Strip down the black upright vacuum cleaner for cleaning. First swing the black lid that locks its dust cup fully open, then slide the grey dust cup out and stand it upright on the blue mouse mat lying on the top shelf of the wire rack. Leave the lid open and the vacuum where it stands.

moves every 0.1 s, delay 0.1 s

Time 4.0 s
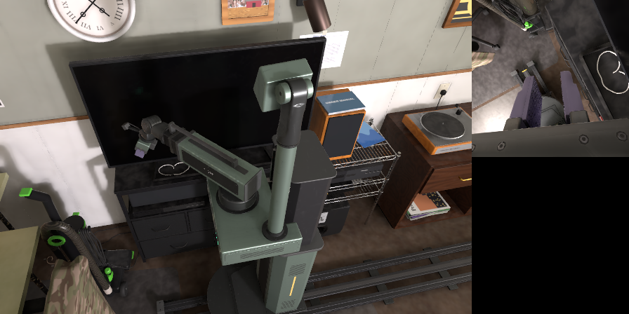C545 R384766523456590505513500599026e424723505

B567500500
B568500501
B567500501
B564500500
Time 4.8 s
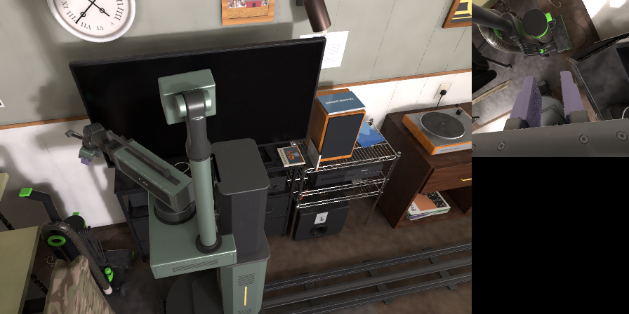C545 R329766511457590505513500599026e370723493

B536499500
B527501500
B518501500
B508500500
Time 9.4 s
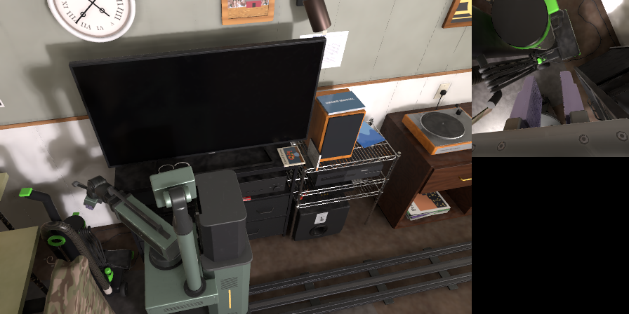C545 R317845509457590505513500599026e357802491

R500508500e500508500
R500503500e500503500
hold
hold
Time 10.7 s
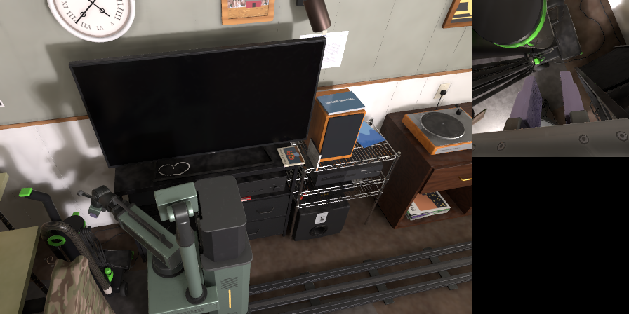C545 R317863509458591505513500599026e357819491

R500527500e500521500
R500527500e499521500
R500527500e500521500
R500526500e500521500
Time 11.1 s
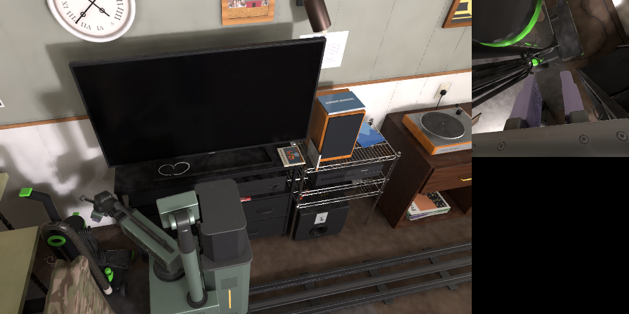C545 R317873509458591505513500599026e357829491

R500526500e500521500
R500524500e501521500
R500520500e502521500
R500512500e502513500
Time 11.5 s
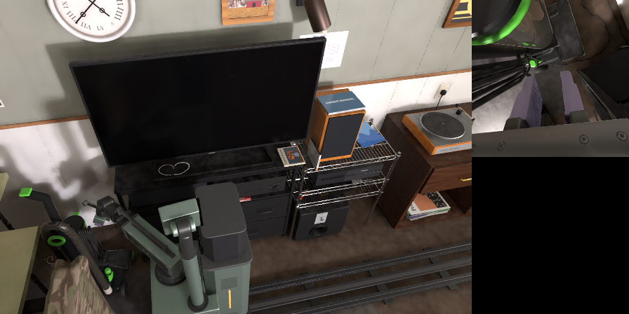C545 R316883509457590505513500599026e357839491

hold
hold
hold
hold
R492500506500499501474
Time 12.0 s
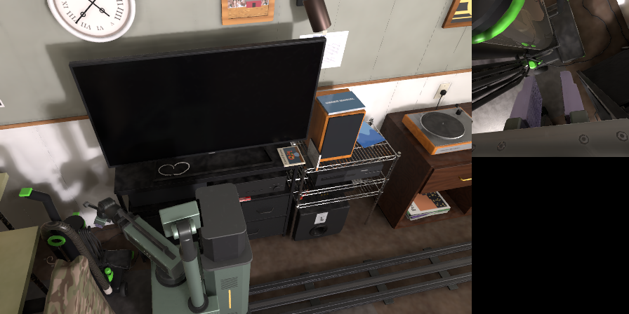C545 R317883509456590505513500599026e357840491

R482499512500498502500
R473498518500497502500
R467497520501494503500
R465496518500490505500
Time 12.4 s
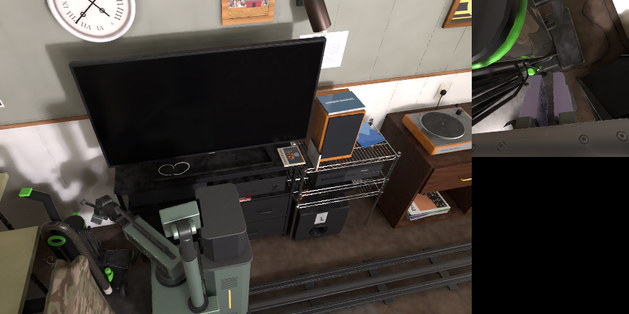C545 R307883515454589504509501600000e348840499

R467496513500487505500
R471498507500486503500
R476499502500488502500
R483495500500493507500
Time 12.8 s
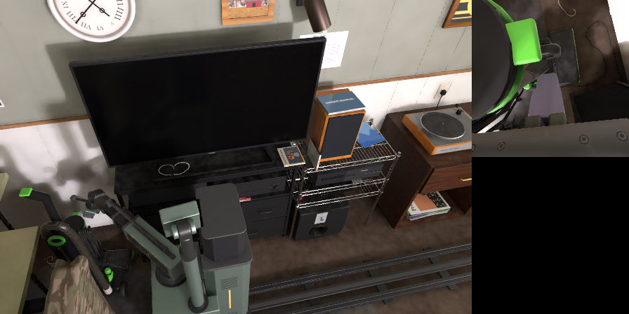C545 R293882519450586494490501599000e337840507

R490489500499498512500
R496484500498502515500
R498481499498504517500
R497479497498504518500
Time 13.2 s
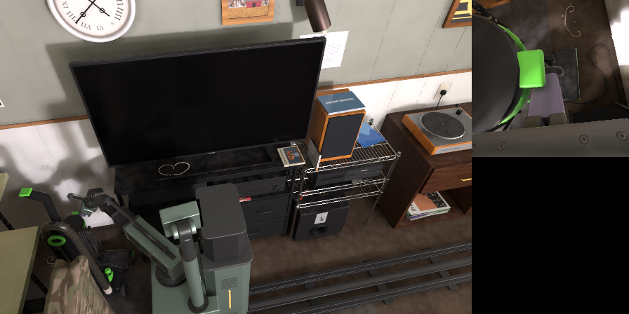C545 R290877519435575492487500599000e341840507

R496477494498504518500
R496476490498503518500
R496475487498501518500
R497474483498498518500
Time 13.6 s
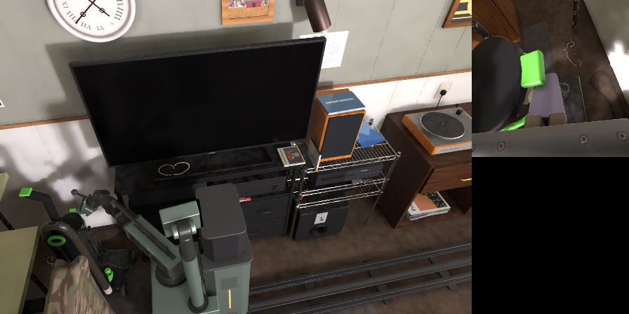C545 R288867516417555493492501600000e348840502

R498475480498494516500
R499478479498490514500
R499482480498486512500
R500485481498484509500
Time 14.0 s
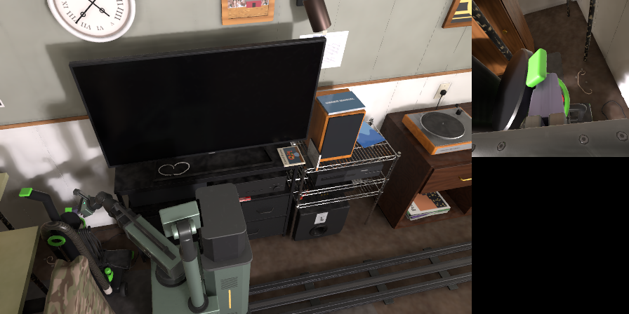C545 R287857508408535482481501598000e351840500

R500487482498483508500
R500488483498482507500
R500490485498482506500
R500491485497482504500
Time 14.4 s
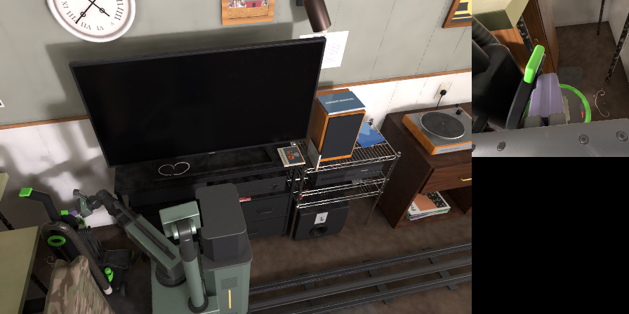C545 R287852500412524458457500590000e348840505

R500492483497482504500
R500494482498482503500
R501496483498484502500
R501497487499488501500
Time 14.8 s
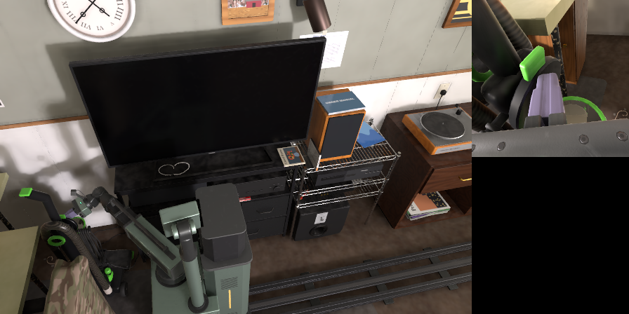C545 R287849493425518436435500576000e342840508

R500498491499492501500
hold
hold
R499502503500503499500
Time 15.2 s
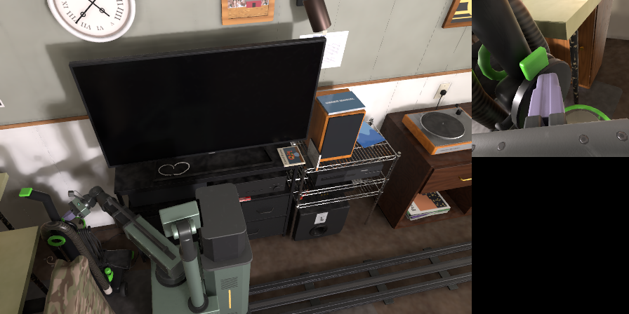C545 R288848490431517429428500570000e340840508

R498505507501508497500
R498508511501512494500
R497511513501514492540
R497514513502515491500
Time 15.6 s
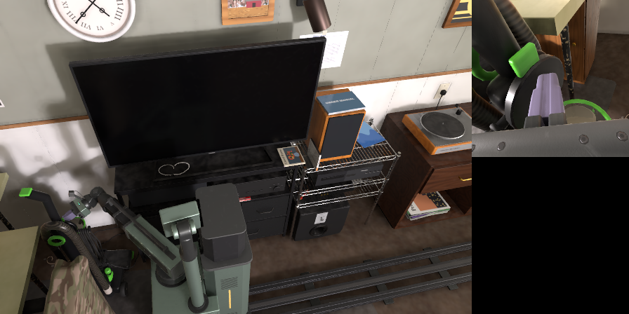C545 R287850493424522439438504579000e343840507

R498515512502515490500
R500516511501515489500
R500516510501515489500
R501516510502515489500
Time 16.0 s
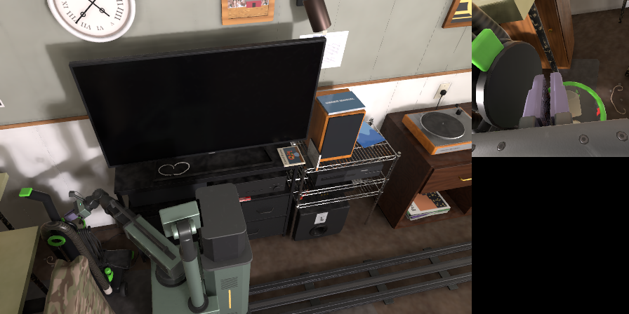C545 R286857499417535458458510590020e346840503

R502516510502515489500
R502515510502515490500
R503514510502515491500
R504512510503516492500
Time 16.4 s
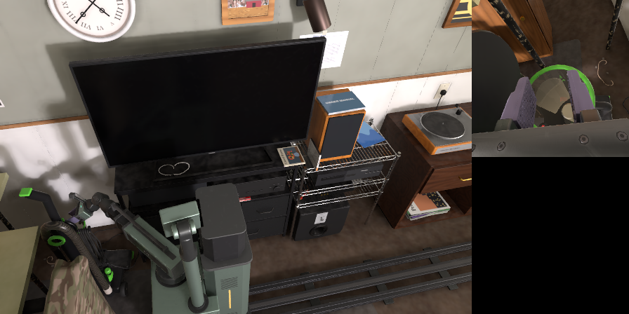C545 R286863503416549478482513597040e347840498

R504511510503516493500
R504509510503517493500
R504507510504517495500
R505504509505517497500
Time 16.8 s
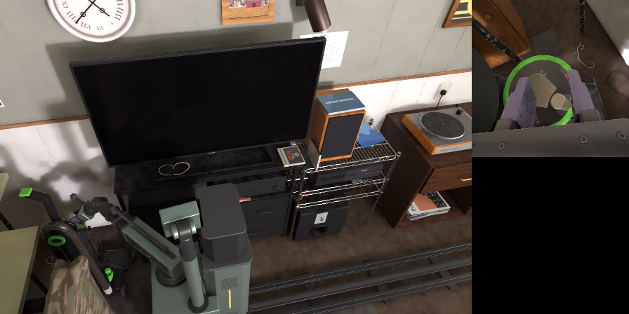C545 R288868508418558501508509599040e348840492

R505501509506516499500
R504499507505513500500
R502498505504510501500
R501498502
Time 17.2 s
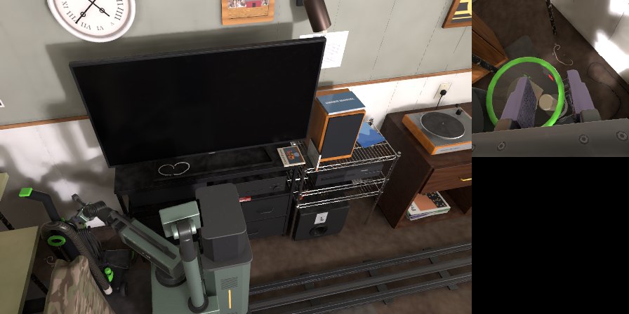C545 R290868511422558523529502596040e349840486

hold
hold
hold
R499505500499500497500
R499510500498500493500
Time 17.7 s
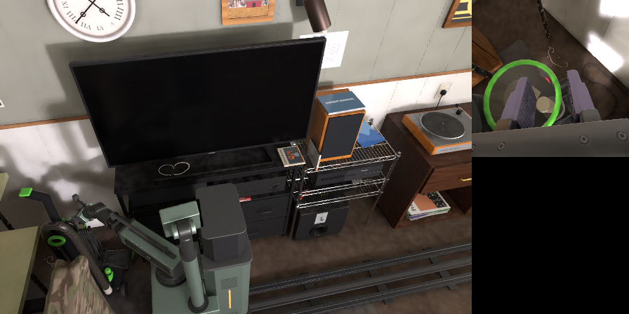C545 R290868512422558525532500595040e348840486

R499514500497500490500
R499516500496501488500
R499517500495501487500
R499517500495500487500
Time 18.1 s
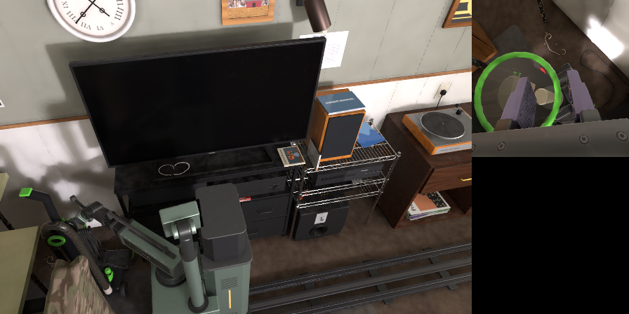C545 R290874512433570523532500595040e343840488

R498515501495500487500
R498514501495500487500
R499511500496500489500
R500507500498500492500
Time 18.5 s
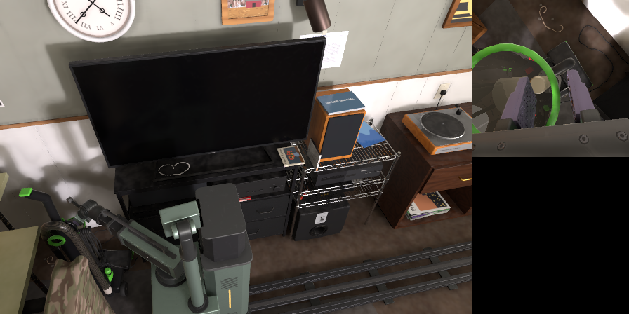C545 R289880512447583517532501595040e335840491

R500504500499500496500
hold
hold
R500500500500500500460
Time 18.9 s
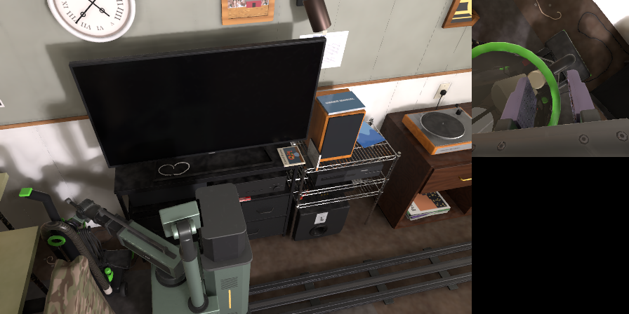C545 R289882512452586516532500595040e334840491

hold
hold
hold
hold
hold
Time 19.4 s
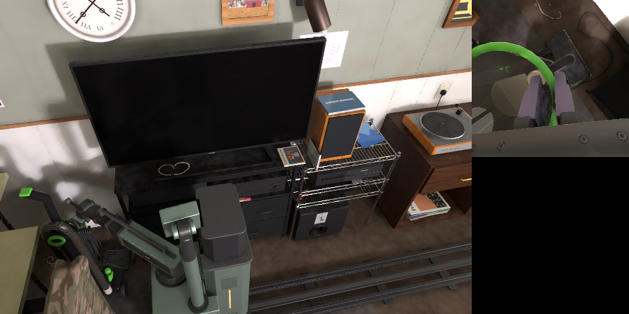C545 R289882512452586516533500595010e334840491

hold
R499500503
R499500507
R499500508
R499500508
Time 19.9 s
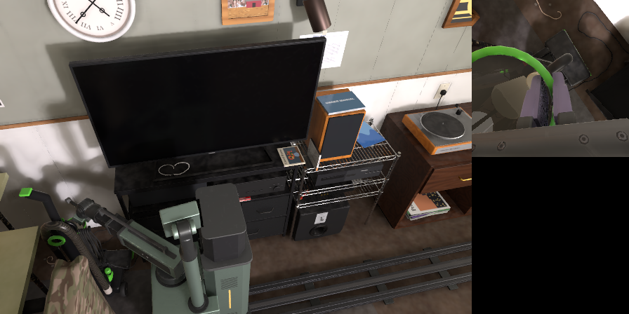C545 R289882513452586515532501595010e333840493

hold
hold
hold
R499498501
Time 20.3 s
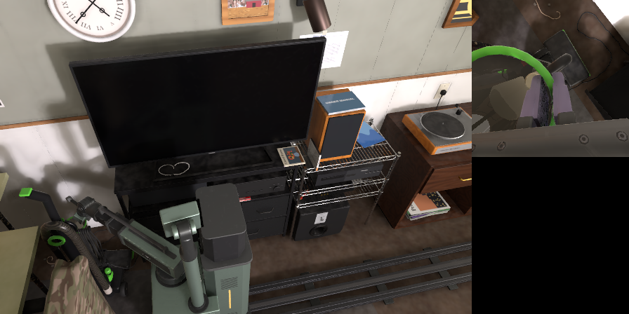C545 R289882515452587515532501595010e333840494

R499492502e500492500
R499483501e500484500
R500476500e501479500
R501470500e504478498
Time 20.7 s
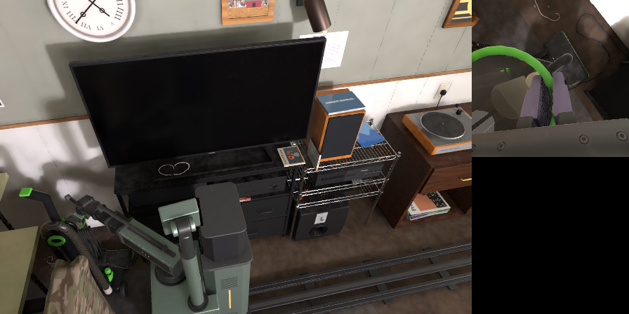C545 R289876515452586517532500595010e333834494

R501471499e504478499
R501472499e502478501
R500473500e500478501
R500473500e501479501
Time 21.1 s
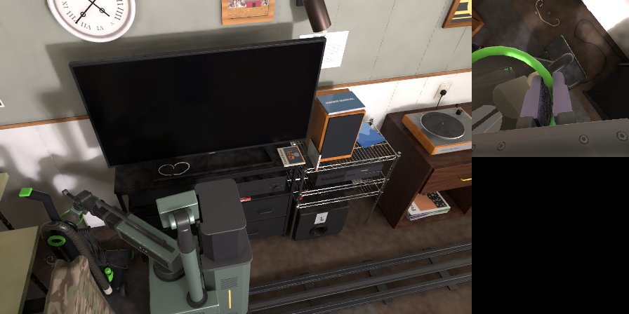C545 R289865515451585517532500595010e334824493

R500476500e499478502
R500483500e498483502
R500492500e498493502
R500499499499500501500e500500501
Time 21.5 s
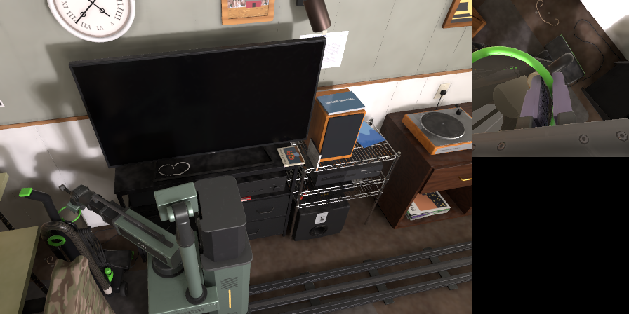C545 R289858515452586517532500595010e333816494

hold
R501500500
hold
R501499502499500500500
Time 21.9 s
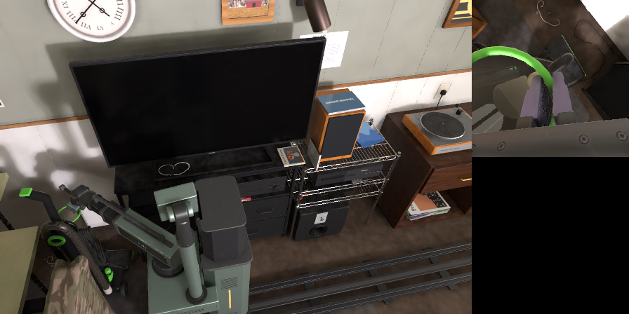C545 R289859515452586516532500595010e333817494

R501499508499501500500
R503500514499502500500
R508500520500504500500
R512500522500505501500
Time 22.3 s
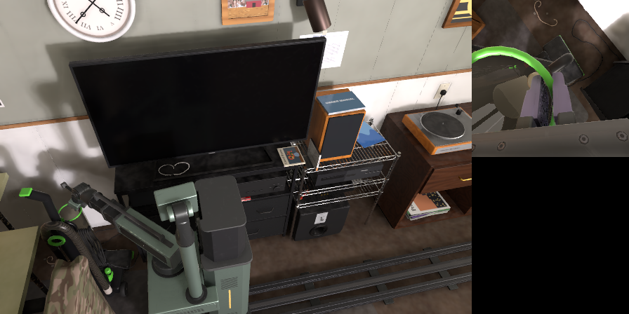C545 R290859521453586518535500593010e334816498

R516500522499505501500
R518500518499504500500
R517499512500504500500
R512499506
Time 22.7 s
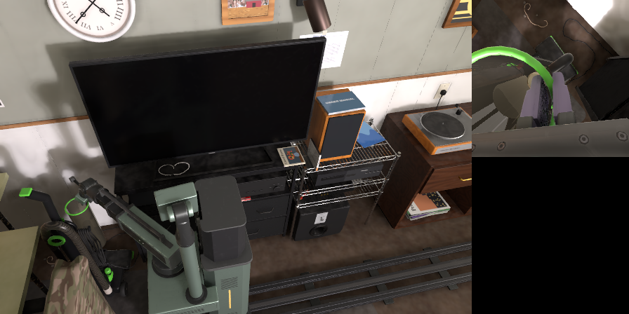C545 R297859529453586521542500591010e340817503

R506499503499501500500
hold
hold
R501500499
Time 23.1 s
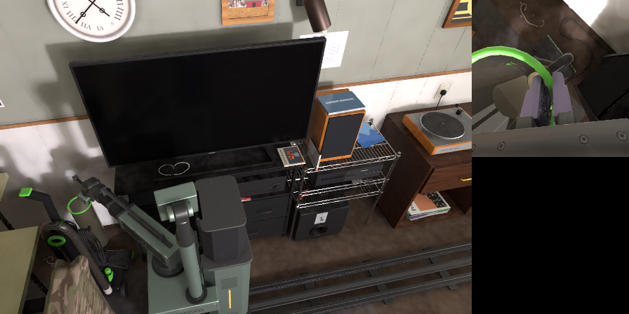C545 R299858530454586521543500591010e341816504

hold
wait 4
R501498500
R501495500
R500491500e501492500
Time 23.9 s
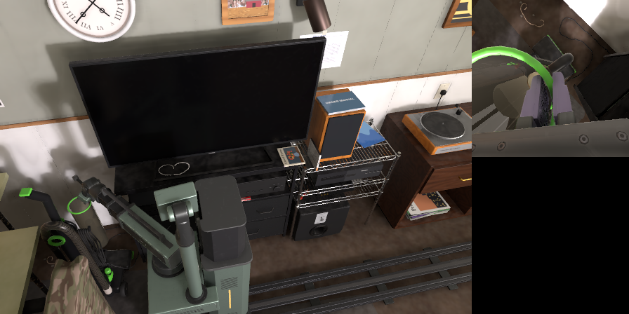C545 R299858530454586521542500591010e341815504

R500488499e500489500
R501484499e501486499
R501481500e501482500
R500479500e500480500
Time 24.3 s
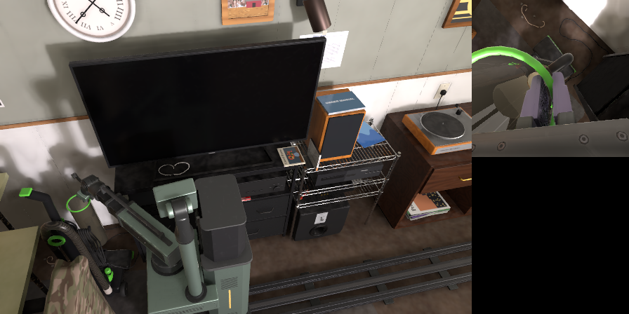C545 R299852530454586521543500591010e341809504

R500476500e501479499
R500473500e502479499
R501471500e503478498
R501472499e502478499
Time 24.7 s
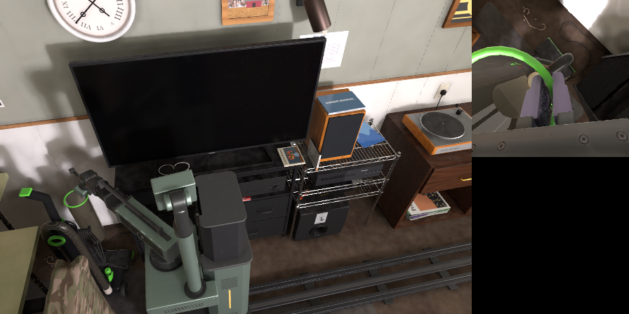C545 R299842530453585522543500591010e342799504

R500473499e500479499
R500473500e500479500
R500473500e501479500
R500472500e501479499
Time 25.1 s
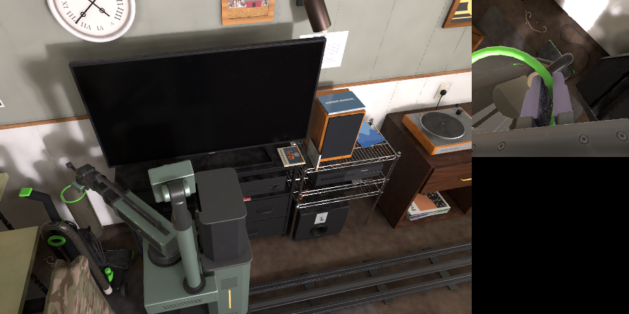C545 R299832530453585522542500591010e342789503

R500472500e501478499
R501472500e501479499
R501472499e501479499
R500472499e501479499
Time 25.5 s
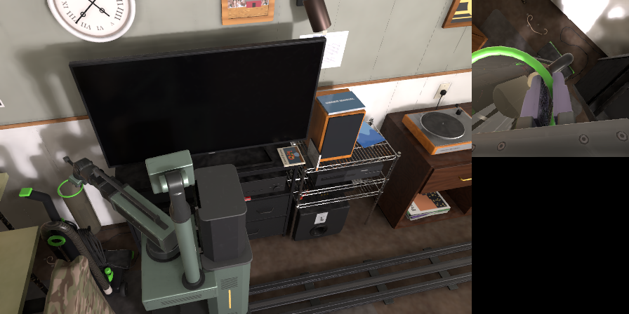C545 R299822530452585522542500591010e342779503

R500473500e500479500
R500473500e500479500
R500472500e501478499
R500472499e501479499
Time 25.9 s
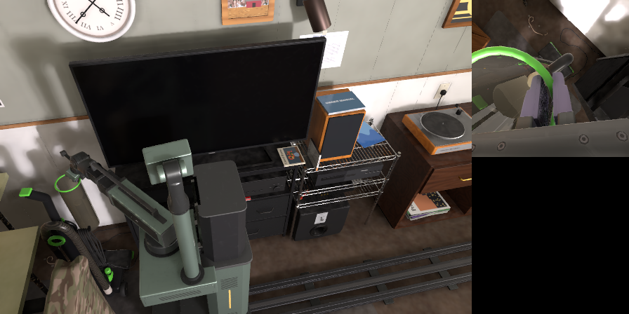C545 R299812530453585522542500591010e342769503

R501472499e501479499
R501473500e501479500
R500473500e500478500
R500473500e500479500
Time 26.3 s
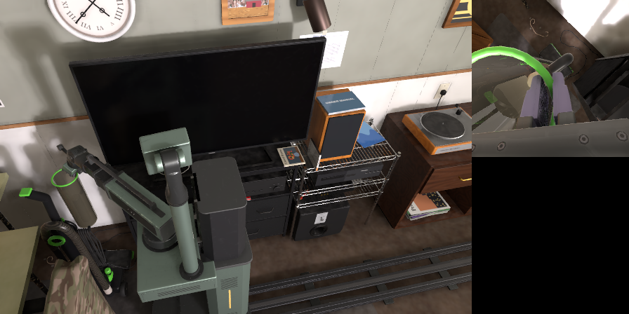C545 R299802530453585522542500591010e342759503

R500472500e501478499
R501473500e501479500
R501473499e501479500
R500472499e501478499
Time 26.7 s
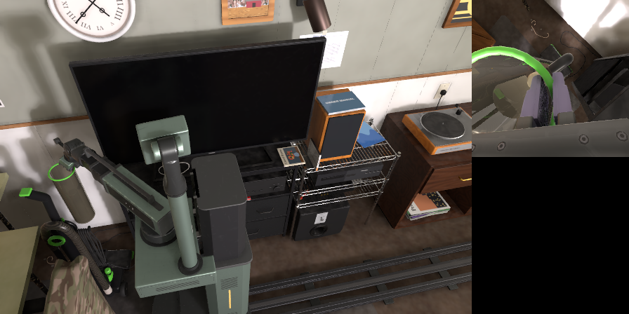C545 R299792530453585522542500591010e342749503

R500473500e500479500
R500473500e501479500
R501473500e501478500
R501473500e501478499
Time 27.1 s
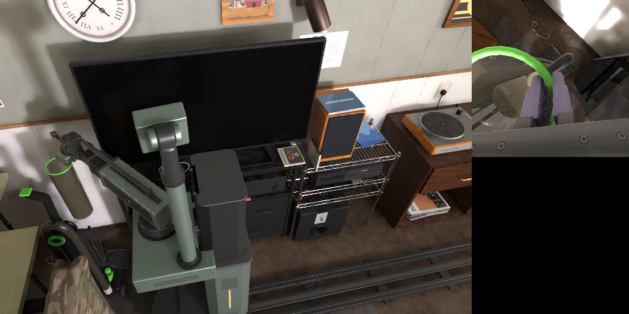C545 R299782530453585522542500591010e342739503

R500473500e501479499
R500473499e500479499
R500473499e501479499
R501473500e501479500
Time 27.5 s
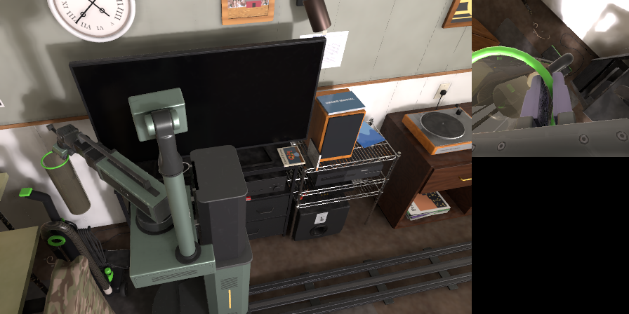C545 R299772530453585522543500591010e342729503

R500474500e500479500
R500477500e499479500
R500481499e498480501
R501485500e500486500
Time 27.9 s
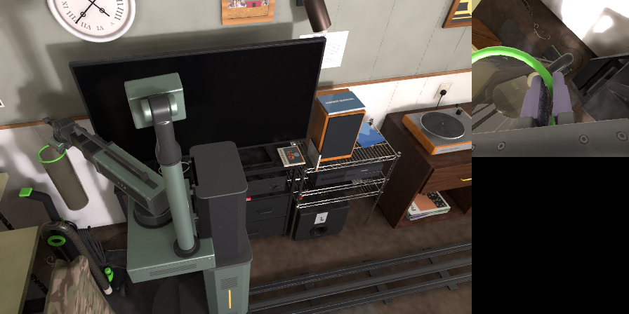C545 R299762530454586521542500591010e341719504

R501490500e500491500
R501494499e500496500
Re499499500
hold
